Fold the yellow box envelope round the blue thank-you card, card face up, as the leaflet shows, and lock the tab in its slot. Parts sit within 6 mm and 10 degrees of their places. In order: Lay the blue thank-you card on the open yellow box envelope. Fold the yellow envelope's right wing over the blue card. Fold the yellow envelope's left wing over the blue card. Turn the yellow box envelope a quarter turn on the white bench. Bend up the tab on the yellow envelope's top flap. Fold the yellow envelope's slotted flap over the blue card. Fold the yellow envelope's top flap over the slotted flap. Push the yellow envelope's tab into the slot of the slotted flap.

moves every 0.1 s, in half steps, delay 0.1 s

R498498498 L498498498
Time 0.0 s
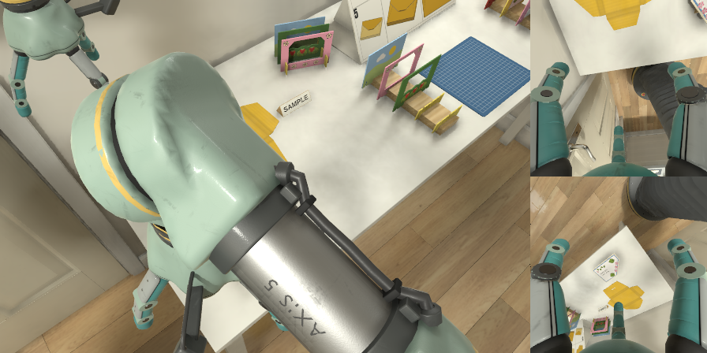C558 R485600279500600500414500551142t500418647i571541647m429541647e528562228 L426605356500600500586500449142t500582647i571459647m429459647e359555333

Rt500508503i497498502m503498502
Rt500537510i482492507m517490507
Rt500569507i462482510m536479510
Rt500589489i452477507m546473507
Rt500576476i457478502m541476502
Rt500544479i474486499m525485499
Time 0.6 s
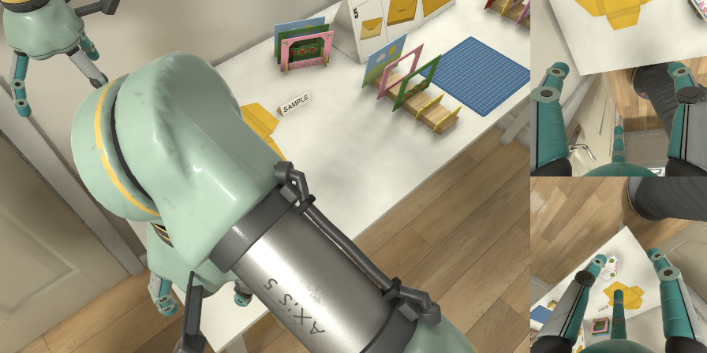C558 R485600279500600500414500551036t500501650i531522657m467519657e528562228 L426605356500600500586500449142t500582647i571459647m429459647e359555333

Ri492496499m507496499
Rt500505496i498499499m501499499
Rt500498501i497497491m504498492
Rt500485509i496494475m507496475
Rt500473513i502497458m502499459
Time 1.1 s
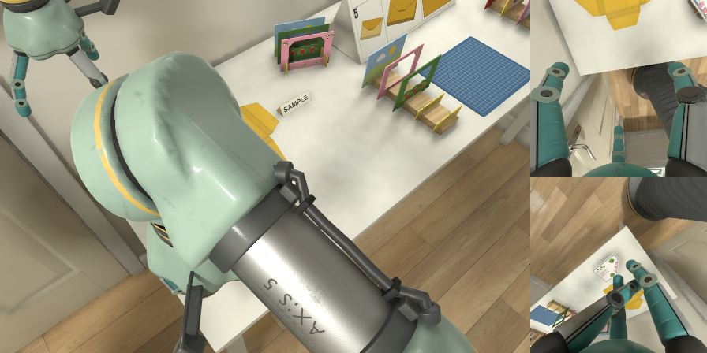C558 R485600279500600500414500551023t500528634i511510651m486507651e528562228 L426605356500600500586500449142t500582647i571459647m429459647e359555333

Rt500476510i507501464m496503465
Rm495505476
Ri502503493m498503491
Rt500496501i502501496m497502497
Rm499501498
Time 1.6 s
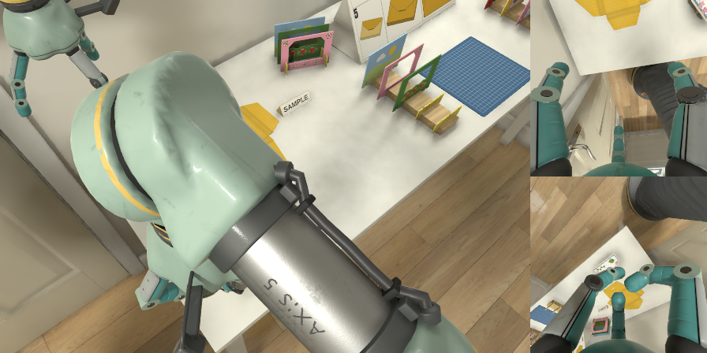C558 R485600279500600500414500551009t500502646i516509611m485509610e528562228 L426605356500600500586500449142t500582647i571459647m429459647e359555333

Rm499501498 B500498502
B500492506
B499483512
B499474519
B499465525
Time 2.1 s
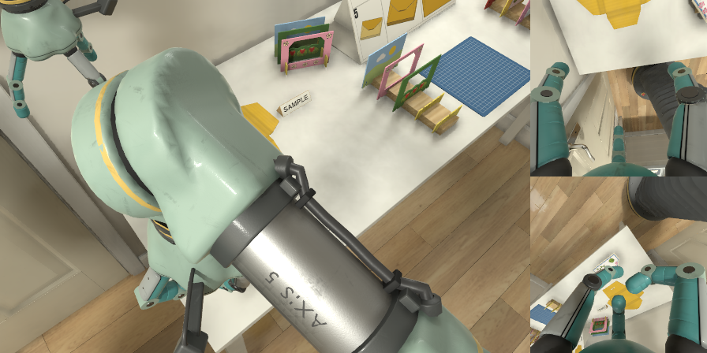C558 R486599280500600499413500549010t500500647i517509608m483510608e532562229 L425605355500600500587500451142t500582647i571459647m429459647e361555329

R507498492 B499457531
B498450536
B498445541
B499440544
B499435547
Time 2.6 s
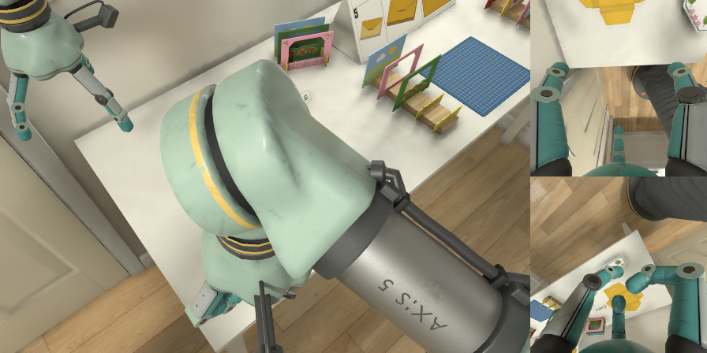C558 R499599277500600500407500538010t500500647i517509608m483510608e551562234 L429605344500600500593500462142t500582647i571459647m429459647e368555310

B499432550
B499430551
L503496495 B499429552
B499428552
B499430551
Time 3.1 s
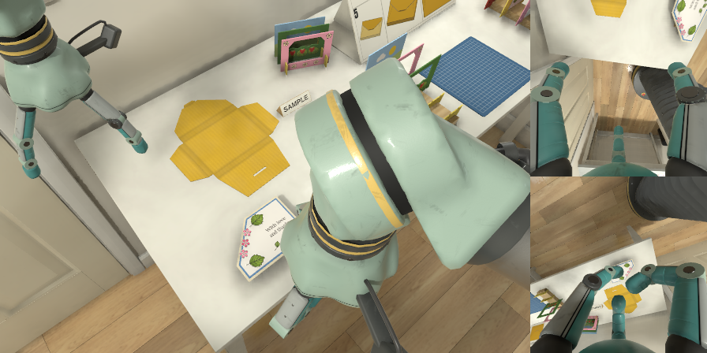C558 R517599278500600500402500520010t500500647i517509608m483510608e576562245 L436605330500600500598500480142t500582647i571459647m429459647e382555285

B499433549
B499436546
B499441543
B499446539
B499453535
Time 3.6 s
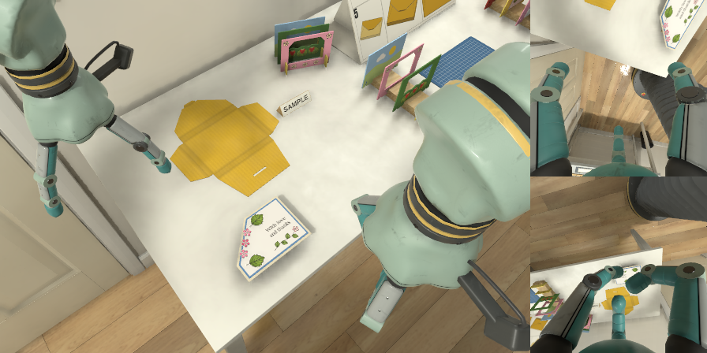C558 R533600281500600500400500503010t500500647i517509608m483510608e596562258 L445605319500600500600500497142t500582647i571459647m429459647e398555266

B499460529
B499468523
B499476517
B499485511
B500494505
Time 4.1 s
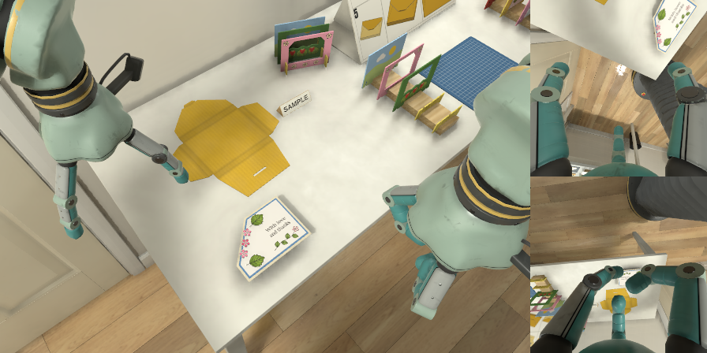C558 R542600284500600500400500494010t500500647i517509608m483510608e605562266 L450605314500600500600500506142t500582647i571459647m429459647e407555258

B503495504
B507490509
B512482516
B517475522
B522468528
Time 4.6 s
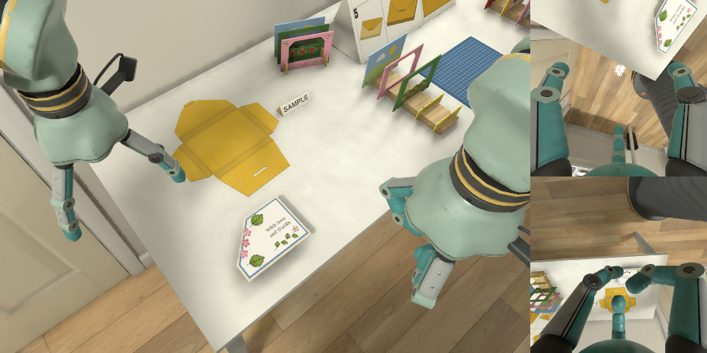C558 R541599289500600500400500491010t500500647i517509608m483510608e608562275 L449605315500600500600499509142t500582647i571459647m429459647e411555259

B527461534
B531455539
B534451543
B537448546
B539445549
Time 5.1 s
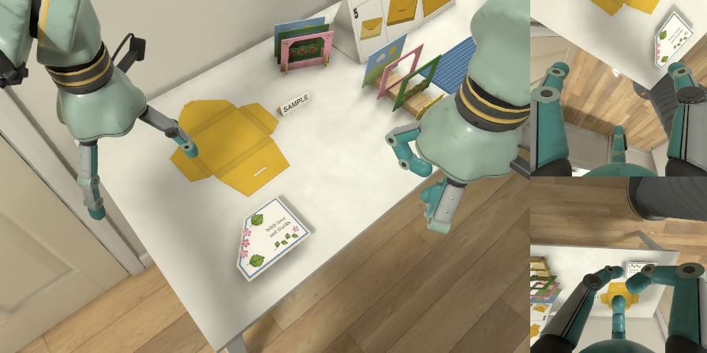C558 R548599311500600500403500477010t500500647i517509608m483510608e615562307 L452605324500600500597500523142t500582647i571459647m429459647e421555263

B541442551
B542441552
B542441553
B542442552
B540443550
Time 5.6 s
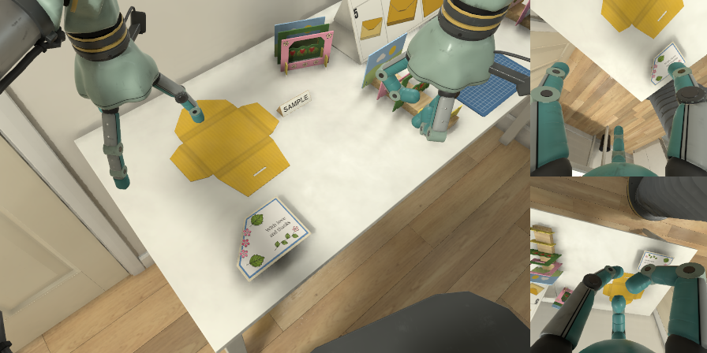C558 R550600341500600500409500459010t500500647i517509608m483510608e616562351 L454605337500600500591500541142t500582647i571459647m429459647e435555270

B538446547
B535450544
B532454540
B528460536
B524466530
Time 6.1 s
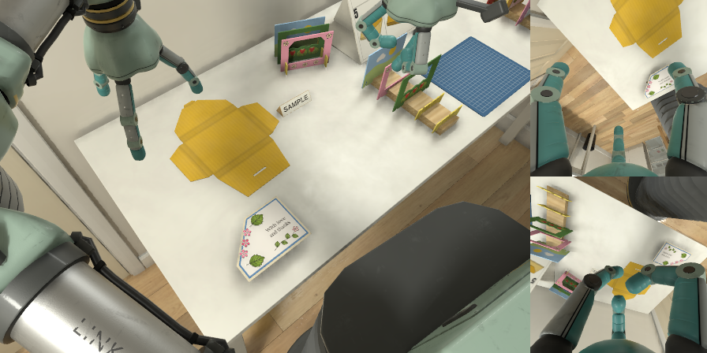C558 R548600368500600499416500445010t500500647i517509608m483510608e611562386 L453605348500600500584500555142t500582647i571459647m429459647e444555278

B519472524
L499498494 B514479518
B508487511
B503495505
hold
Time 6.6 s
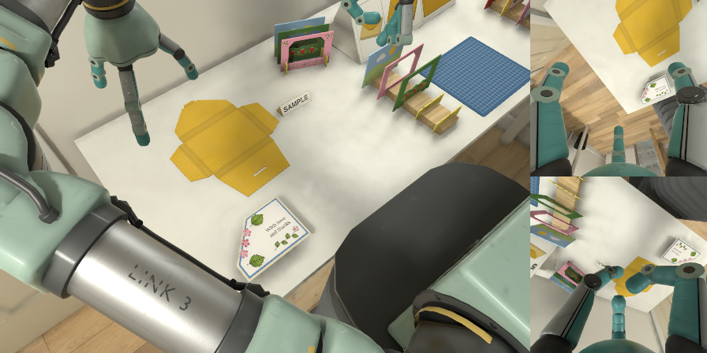C558 R545600379500600499420500440010t500500647i517509608m483510608e608562399 L452605353500600500580500560142t500582647i571459647m429459647e448555281

hold
hold
hold
hold
hold
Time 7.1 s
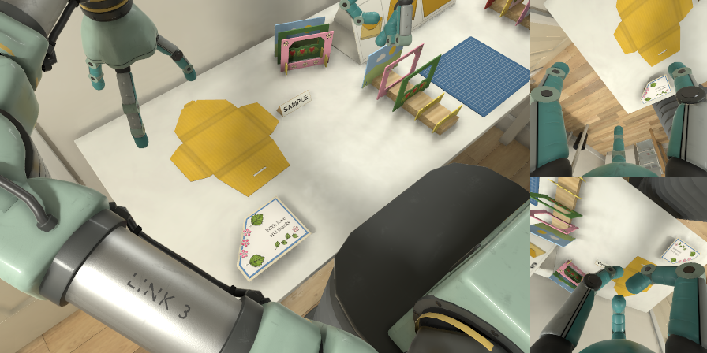C558 R544599378500600500420500439010t500500647i517509608m483510608e608562399 L452605352500600500580500561142t500582647i571459647m429459647e448555282

hold
hold
hold
hold
hold
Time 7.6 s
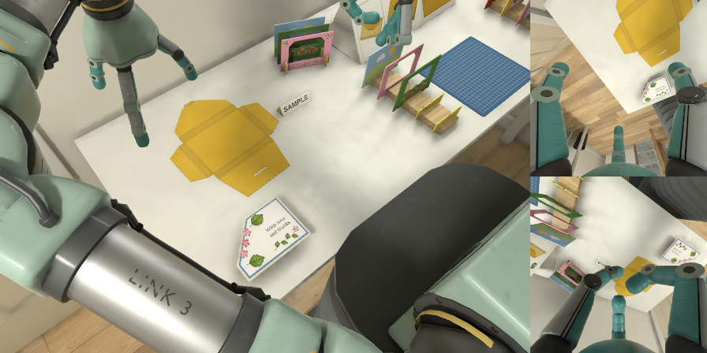C558 R545599378500600500420500439010t500500647i517509608m483510608e608562399 L452605352500600500580500561142t500582647i571459647m429459647e448555282

R490512508498500502500 L513508493500484500500
R477526517495498505500 L524520487500466500500
R463542528492498510500 L536532478500446500500
R456552534492498512500 L544540474500434500500
R451558539490498512500 L551544471500426500500
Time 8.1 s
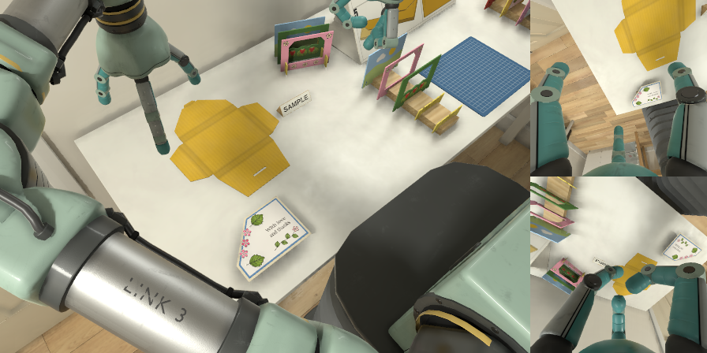C558 R539606383495600496421494439010t500500647i517509608m483510608e607568400 L457610349500600500560500580142t500582647i571459647m429459647e445559279

R449562539491498514500 L553546470500424500500
R448562542491498514500 L553546470500424500500
R448562542491498514500 L551546471500424500500
R446562542491498514500 L551544471500424500500
R446564542491498514500 L551544471500422500500
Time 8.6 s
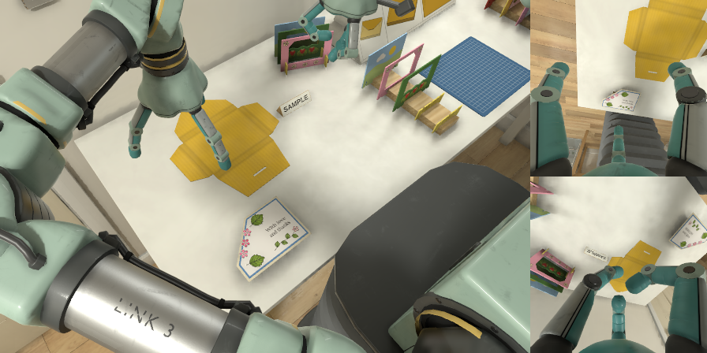C558 R526621392486598487424481438010t500500647i517509608m483510608e603581401 L468621343499600500505500600142t500582647i571459647m429459647e442569277

R446564542491498514500 L551546471500422498500
R448564542489498515500 L551546471500424498500e495560505
R448562544489498515500 L551546471500424500500e498564509
R448564542491498514500 L551546471500424500500
R448564542491498514500 L551546471500424500500
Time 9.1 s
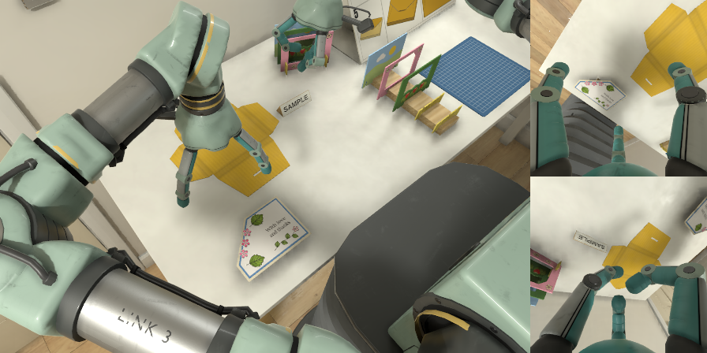C558 R514636403476595479427467439010t500500647i517509608m483510608e596593400 L480632336500600500447500585142t500582647i571459647m429459647e441582278

R449568539492498512500 L551546471500424500500
R453570537492498512500 L553546468500424500500
R456572534494498509500 L555548468500424500500
R463574528495500507500 L558552467500424500500
R468572523497500505500 L560556467500426500500
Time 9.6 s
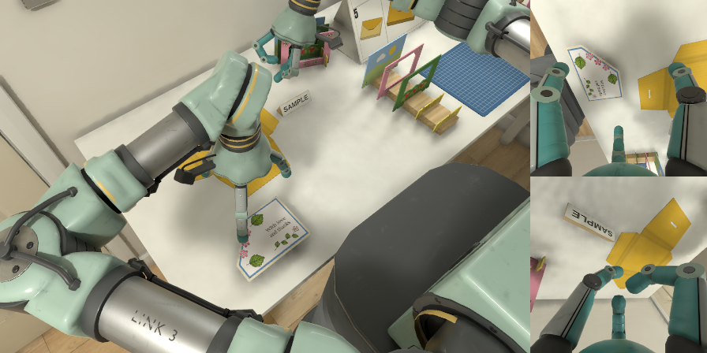C558 R503652411469591472432458440010t500500647i517509608m483510608e584602396 L491643329500600500409500541142t500582647i571459647m429459647e443596281

R475564518499500504500 L557552468500440500500
R483550514 L547544472500458498500
R491530506 L531526483500478498500
L514512491
L505502497500498500500
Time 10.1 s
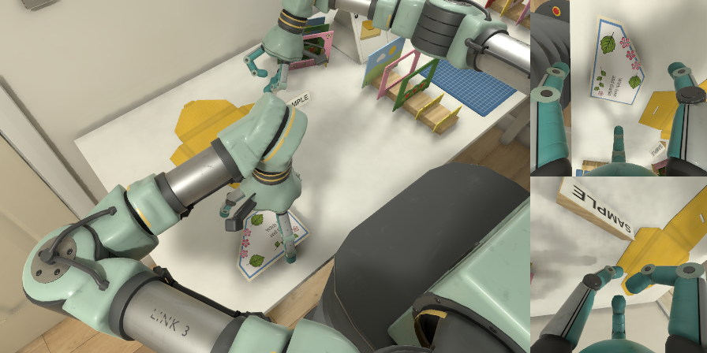C558 R499663414467590471432456441010t500500647i517509608m483510608e577606392 L500652324500600500401500511142t500582647i571459647m429459647e446607283

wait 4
L502496498
R503494495
hold
R503494495
hold
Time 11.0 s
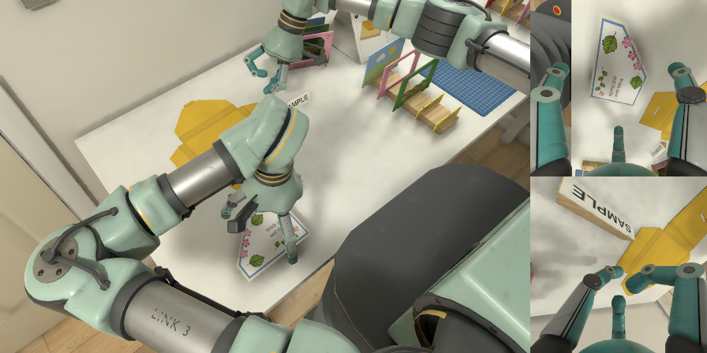C558 R499663414467590471432456441010t500500647i517509608m483510608e578606392 L500652324500600500401500511142t500582647i571459647m429459647e446607283

hold
R503510497 L502516500t500495500i496503500m504503500
R505522497 L504536499
R507528496 L506554499t500495500i496502500m504502500
R505524497 L505554497t500497500i496502500m504502500
R505518497 L503540497t500497500i496502500m504502500
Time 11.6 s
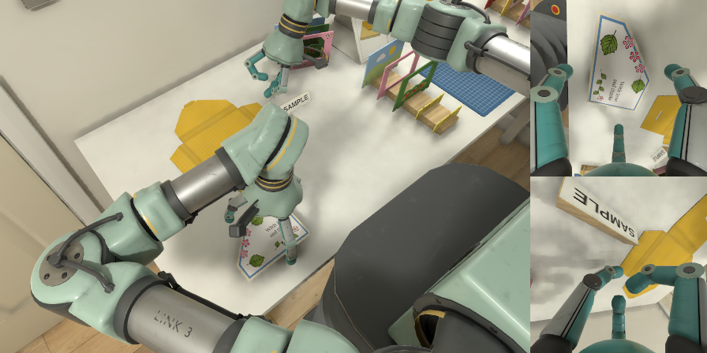C558 R499666414467590471432456441010t500500647i517509608m483510608e578608392 L501659324500600500401500511137t500576647i566462647m434462647e447612282

R503516497 L502522498t500497500
R503512497 L500508500t500499500i499500500m501500500
R501512496 L502504498t500495502i492505502m508505502
L502500498t500499500i499500500m501500500
Lt500495501i493504501m507504501
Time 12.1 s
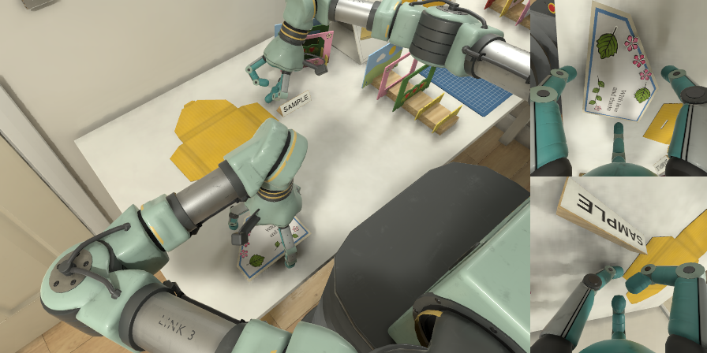C558 R499670414467590471432456441010t500501646i517509608m483510608e577610391 L501664324500600500401500511123t500571648i560466648m440466648e447614281

Lt500501499i503498499m497498499
hold
Rt500498501
Rt500498502
R503496495 L500502498
R503494495t500497502 L502504498
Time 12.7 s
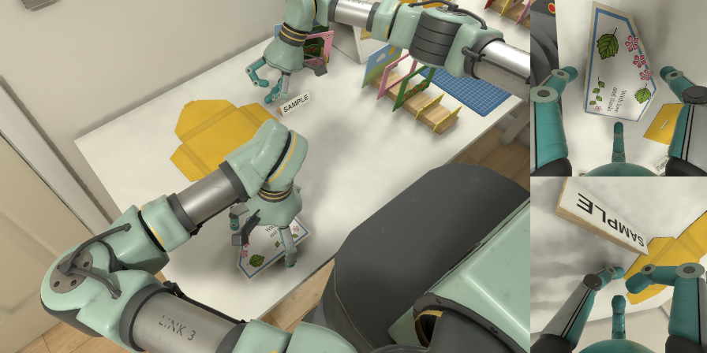C558 R499670414467590471432456441011t500502646i517509608m483510608e577610391 L501664324500600500401500511127t500572647i562464647m438464647e447614281

R502494498 L502504498
hold
Rt500497501
hold
hold
Lt500494500i497502500m503502500
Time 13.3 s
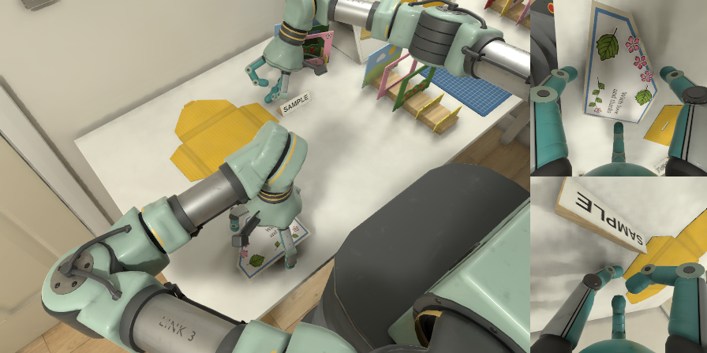C558 R499670414467590471432456441010t500499647i517509608m483510608e577609391 L501665324500600500401500511119t500566647i559466647m441466647e447615280

hold
Rt500499501 Li497502500m503502500
Li497502500m503502500
Lt500499500i497502500m503502500
Lt500499500i497502500m503502500
Lt500498500i496502500m504502500
Lt500497500
Lt500497500i496502500m504502500
Rt500499500 Lt500497500i496502500m504502500
L500494500t500502500m499500500
L500484500t500499500i499501500m502501500
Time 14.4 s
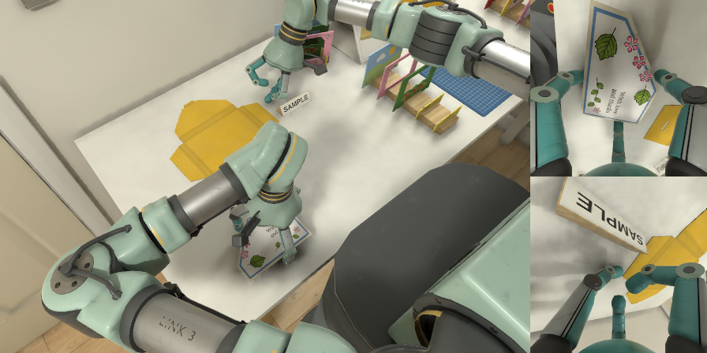C558 R499670414467590471432456441010t500500647i517509608m483510608e577609391 L501665324500600500401500511108t500563647i553469647m447469647e447615280

L498474509
L493470526t500497500i499501500m503502500
L483476555500498500500
L472486581
Rt500500501 L465494597
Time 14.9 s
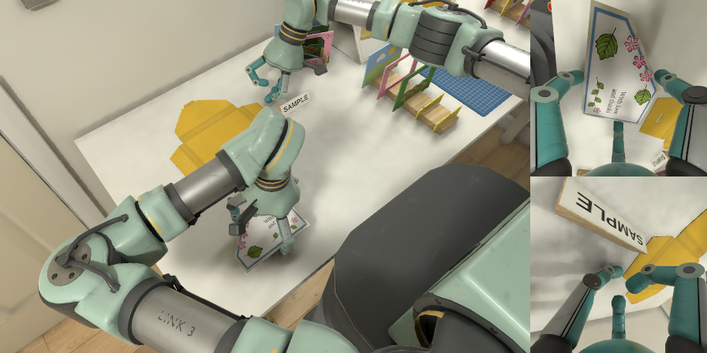C558 R499670414467590471432456441010t500499647i517509608m483510608e577609391 L499660331500600500401500510108t500563647i553469647m447469647e448610285

L465496606500498500500
L465496606e530490555
L463498606502498502500
Rt500499500 L463500606502498502500
L463506606
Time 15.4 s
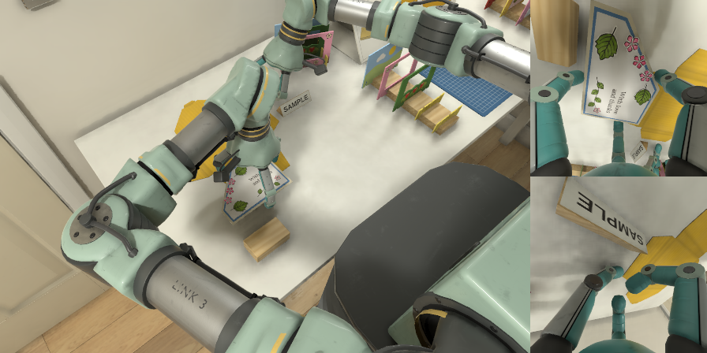C558 R499670414467590471432456441010t500500647i517509608m483510608e577609391 L491660355501600499400501509108t500563647i553469647m447469647e454607297

L465512604
L465518604502498502500
R503496495 L465518597
L469518586502498502500
L476514569
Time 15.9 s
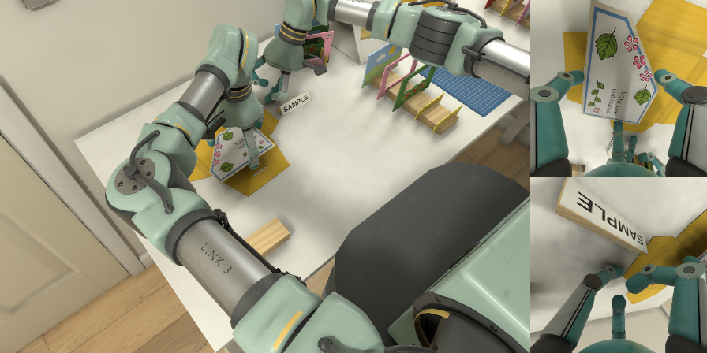C558 R499670414467590471432456441010t500500647i517509608m483510608e577609391 L483664379501600499400501508108t500563647i553469647m447469647e467604312

L482510551
L489506533
hold
hold
Rt500500499
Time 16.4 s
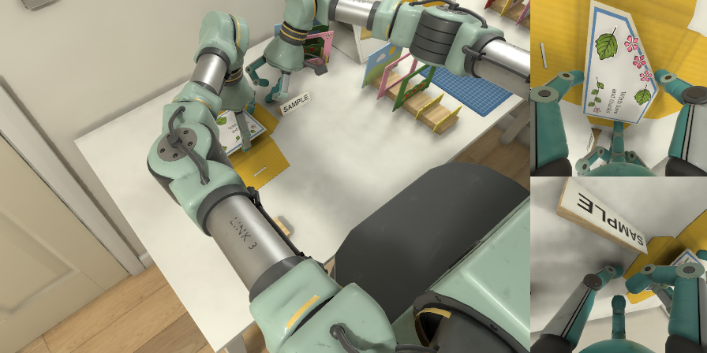C558 R500670414467590471432456441010t500500647i517509608m483510608e577609391 L480666388500600500400500507108t500563647i553469647m447469647e474603318

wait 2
Rt500500501
Rt500500501
hold
R501496494
hold
L501496496
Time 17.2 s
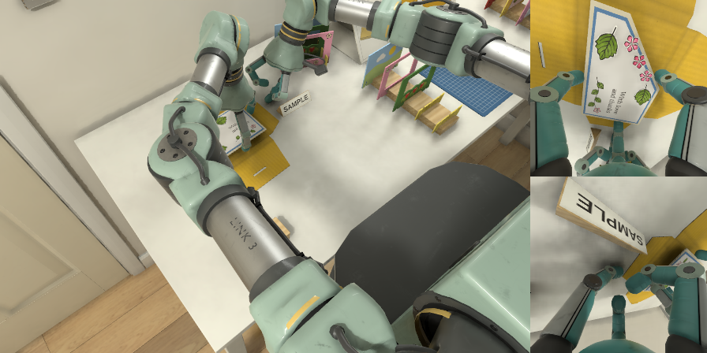C558 R499670414467590471432456441010t500500647i517509608m483510608e577609391 L480666388500600500400500507108t500563647i553469647m447469647e474603318

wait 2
L498504492500498500500
L496512489500496500500
L496516489
L497512495
L499506496
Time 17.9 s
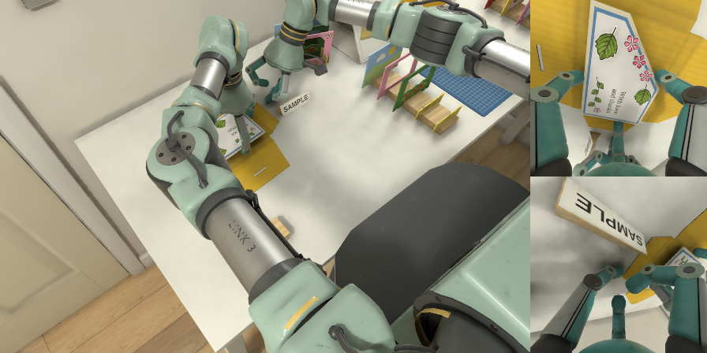C558 R499670414467590471432456441010t500500647i517509608m483510608e577609391 L479669387500600500400500506108t500563647i553469647m447469647e474605317

hold
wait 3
Lt500499500i499501500m501501500
Lt500501500i501500500m501500500
Lt500502500i502499500m499499500
Lt500503500i503498500m497498500
